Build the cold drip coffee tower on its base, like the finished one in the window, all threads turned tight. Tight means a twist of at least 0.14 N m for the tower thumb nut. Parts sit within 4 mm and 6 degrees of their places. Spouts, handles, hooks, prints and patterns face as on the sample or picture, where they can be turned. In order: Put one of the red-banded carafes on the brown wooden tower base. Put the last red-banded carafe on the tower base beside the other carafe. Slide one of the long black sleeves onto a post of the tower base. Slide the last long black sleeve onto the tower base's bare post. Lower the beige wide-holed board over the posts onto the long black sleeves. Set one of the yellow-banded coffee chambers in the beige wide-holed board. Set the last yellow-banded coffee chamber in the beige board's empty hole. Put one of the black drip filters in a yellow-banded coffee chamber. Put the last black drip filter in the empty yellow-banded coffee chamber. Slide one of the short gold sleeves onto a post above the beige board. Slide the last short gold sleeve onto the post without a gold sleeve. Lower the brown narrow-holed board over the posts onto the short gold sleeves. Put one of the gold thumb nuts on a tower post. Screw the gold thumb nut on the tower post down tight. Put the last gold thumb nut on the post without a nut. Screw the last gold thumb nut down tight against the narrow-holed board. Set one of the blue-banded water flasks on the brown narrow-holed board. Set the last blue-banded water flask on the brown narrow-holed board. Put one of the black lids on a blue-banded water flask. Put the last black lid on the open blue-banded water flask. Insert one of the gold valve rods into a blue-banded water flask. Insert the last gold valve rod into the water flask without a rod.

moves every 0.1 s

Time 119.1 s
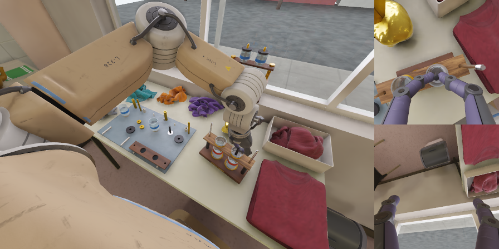C548 R653563254532591526437500578126t500426646i500574647e616493183 L552616323528594518550502413005t500510645i500489646e488523329 E536548

L498510499
L498505500
L499502500
hold
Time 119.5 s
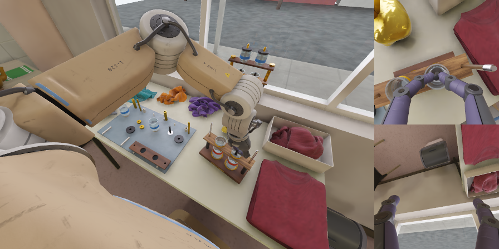C548 R653563254532591526437500578126t500426646i500574647e616493183 L552619323528594518550502413005t500510645i500489646e489526329 E536548

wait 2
Lt500492497i500512495
Lt500499500i500501500
Lt500502500i500498500
Lt500504500i500496500
Lt500507499i500494499
Lt500507500i500494500
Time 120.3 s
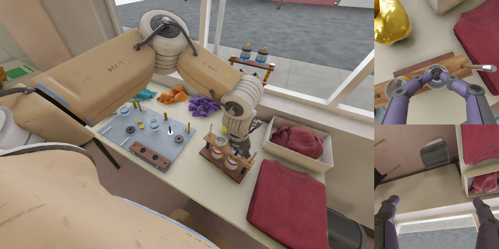C548 R653563254532591526437500578126t500426646i500574647e616493183 L552619323528594518550502413012t500514646i500486646e489526329 E536548

hold
Lt500505501i500494501
L498496500t500505501
L498490500t500505502i500493502
